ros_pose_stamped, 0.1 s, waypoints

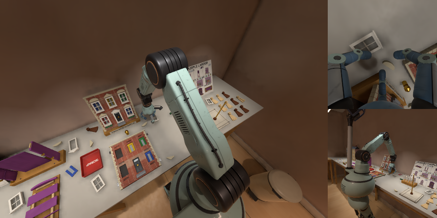R 494 35 51, -11 0 -99, -47 88 5, 55, tips 0 -35 136, 31 18 137, -31 17 137. Base. Camera 35 173 745, 55 -31 -78, -49 -87 0
pose: {position: {x: 0.4937, y: 0.0351, z: 0.0510}, orientation: {x: 0.243, y: -0.968, z: -0.014, w: 0.054}}
gripper: {position: 0.0547}
thumb: {thumb_x: 0.0000, thumb_y: -0.0353, thumb_z: 0.1364}
index: {index_x: 0.0309, index_y: 0.0178, index_z: 0.1367}
middle: {middle_x: -0.0305, middle_y: 0.0174, middle_z: 0.1367}
base: {forward: 0.0000, left: 0.0000, turn_left: 0.000}

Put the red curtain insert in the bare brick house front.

pose: {position: {x: 0.5454, y: -0.0027, z: 0.0509}, orientation: {x: 0.246, y: -0.967, z: -0.011, w: 0.064}}
gripper: {position: 0.0538}
thumb: {thumb_x: 0.0000, thumb_y: -0.0346, thumb_z: 0.1364}
index: {index_x: 0.0309, index_y: 0.0179, index_z: 0.1368}
middle: {middle_x: -0.0301, middle_y: 0.0173, middle_z: 0.1368}
base: {forward: 0.0000, left: -0.0001, turn_left: 0.001}
